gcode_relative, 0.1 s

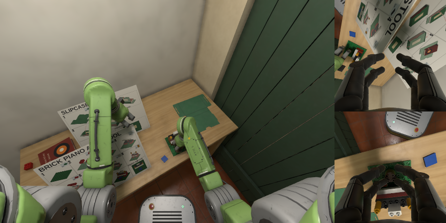R 419 -86 49, 0 0 -100, -30 95 0, 20, tips 19 -18 146, 18 17 147, -18 17 147, -18 -15 147. L 451 198 305, 26 0 -97, 48 87 13, 25, tips 19 21 147, 18 -21 146, -18 -20 147, -18 20 147. Base. Head 0 55. Camera 103 0 864, 57 0 -82, 0 -100 0

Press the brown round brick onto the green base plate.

T1 G91 G1 X0.0 Y0.0 Z0.0 A0.0 B0.0 C0.0 S12.2
T1 M100 (thumb) 0.0 1.2 0.0
T1 M100 (index) 0.0 -1.4 0.0
T1 M100 (middle) 0.0 -1.3 0.0
T2 G91 G1 X0.0 Y0.0 Z0.0 A0.0 B0.0 C0.0 S25.1
